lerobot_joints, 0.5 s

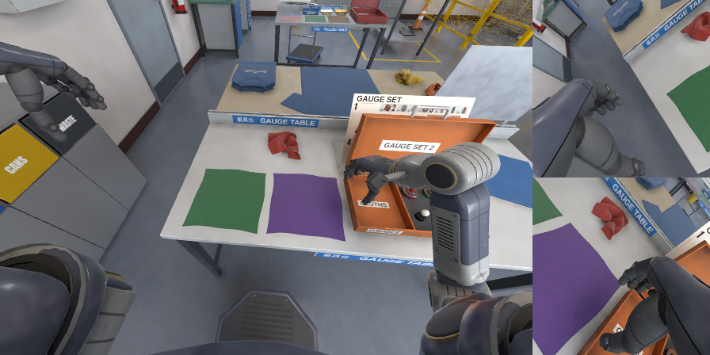R joints 56 45 -50 124 48 -105 10, 422 -218 182, 0 0 -100, 95 32 0, 74, tips 15 4 124, 21 91 125, 4 95 125, -13 95 122, -28 92 108. L joints 87 98 -39 101 98 -103 18, 374 377 404, 0 0 -100, -100 3 0, 83, tips 15 2 124, 21 -95 126, 4 -96 125, -12 -96 122, -28 -97 106. Torso joints 552. Base. Head 5 52. Camera 107 8 606, 61 5 -79, 9 -100 0
{"right_j1.pos": 56.5, "right_j2.pos": 44.6, "right_j3.pos": -49.5, "right_j4.pos": 124.2, "right_j5.pos": 48.0, "right_j6.pos": -104.7, "right_j7.pos": 10.5, "right_grip.pos": 77, "right_thumb_x.pos": 14.9, "right_thumb_y.pos": 3.8, "right_thumb_z.pos": 124.0, "right_index_x.pos": 21.0, "right_index_y.pos": 90.8, "right_index_z.pos": 125.3, "right_middle_x.pos": 3.9, "right_middle_y.pos": 95.0, "right_middle_z.pos": 125.1, "right_ring_x.pos": -12.6, "right_ring_y.pos": 94.6, "right_ring_z.pos": 121.7, "right_little_x.pos": -27.5, "right_little_y.pos": 91.9, "right_little_z.pos": 108.0, "left_j1.pos": 87.3, "left_j2.pos": 97.9, "left_j3.pos": -39.0, "left_j4.pos": 100.8, "left_j5.pos": 98.4, "left_j6.pos": -102.6, "left_j7.pos": 18.0, "left_grip.pos": 86, "left_thumb_x.pos": 15.3, "left_thumb_y.pos": 2.3, "left_thumb_z.pos": 124.4, "left_index_x.pos": 21.0, "left_index_y.pos": -95.2, "left_index_z.pos": 125.5, "left_middle_x.pos": 4.0, "left_middle_y.pos": -95.8, "left_middle_z.pos": 125.3, "left_ring_x.pos": -12.5, "left_ring_y.pos": -96.0, "left_ring_z.pos": 121.6, "left_little_x.pos": -28.1, "left_little_y.pos": -97.1, "left_little_z.pos": 105.9, "t1.pos": 551.9, "forward.pos": 0.0, "left.pos": 0.0, "turn_left.pos": 0.0, "pan.pos": 5.0, "tilt.pos": 52.0}

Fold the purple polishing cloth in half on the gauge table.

{"right_j1.pos": 56.4, "right_j2.pos": 40.8, "right_j3.pos": -53.6, "right_j4.pos": 121.3, "right_j5.pos": 42.5, "right_j6.pos": -99.8, "right_j7.pos": 8.3, "right_grip.pos": 50, "right_thumb_x.pos": 14.8, "right_thumb_y.pos": 16.0, "right_thumb_z.pos": 124.4, "right_index_x.pos": 20.9, "right_index_y.pos": 77.1, "right_index_z.pos": 125.4, "right_middle_x.pos": 3.9, "right_middle_y.pos": 80.0, "right_middle_z.pos": 125.1, "right_ring_x.pos": -12.6, "right_ring_y.pos": 79.6, "right_ring_z.pos": 121.7, "right_little_x.pos": -27.5, "right_little_y.pos": 80.1, "right_little_z.pos": 109.2, "left_j1.pos": 78.0, "left_j2.pos": 97.1, "left_j3.pos": -46.4, "left_j4.pos": 112.1, "left_j5.pos": 95.1, "left_j6.pos": -95.1, "left_j7.pos": 30.3, "left_grip.pos": 59, "left_thumb_x.pos": 15.2, "left_thumb_y.pos": -16.8, "left_thumb_z.pos": 123.8, "left_index_x.pos": 20.9, "left_index_y.pos": -81.6, "left_index_z.pos": 125.5, "left_middle_x.pos": 4.1, "left_middle_y.pos": -83.6, "left_middle_z.pos": 125.3, "left_ring_x.pos": -12.4, "left_ring_y.pos": -80.9, "left_ring_z.pos": 121.6, "left_little_x.pos": -27.6, "left_little_y.pos": -82.6, "left_little_z.pos": 109.2, "t1.pos": 552.0, "forward.pos": 0.0, "left.pos": 0.0, "turn_left.pos": 0.0, "pan.pos": 5.0, "tilt.pos": 52.0}
